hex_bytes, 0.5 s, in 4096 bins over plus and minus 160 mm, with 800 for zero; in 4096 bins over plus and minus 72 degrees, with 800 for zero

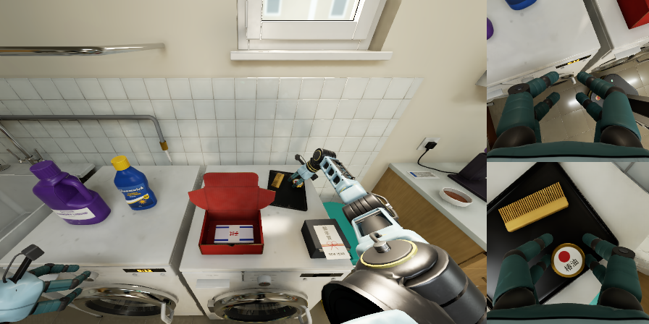R 277 594 624, -27 90 33, 77 0 64, 41, tips 19 -29 131, 19 29 131, -19 33 132, -19 -33 132. L -416 472 140, 17 85 50, 94 0 -33, 25, tips 19 21 131, 19 -21 131, -19 -21 131, -19 21 131. Base. Camera 622, 0 61 80, 100 0 0

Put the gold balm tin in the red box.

8687FE7178008008009F68008008008008008008007B67F48008447F2800800800800800800C7B800800800800800800800800800800800800800800800
